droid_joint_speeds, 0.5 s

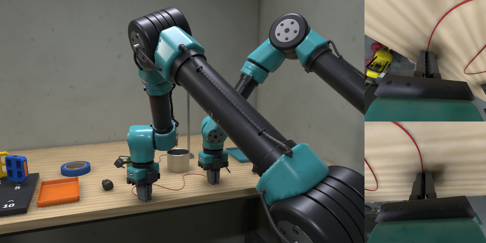R joints -17 51 110 -39 32 67, 602 -74 12, 0 -1 -100, -25 -97 1, 6. L joints -7 48 106 -36 35 51, 634 187 12, -1 0 -100, 21 -98 0, 6. Camera -209 638 458, 80 -57 -21, -58 -81 -1

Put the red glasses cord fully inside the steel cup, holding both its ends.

[-0.01, -0.05, 0.01, 0.04, -0.01, -0.04, 1.00, -0.01, -0.05, 0.00, 0.09, 0.00, -0.12, 1.00]
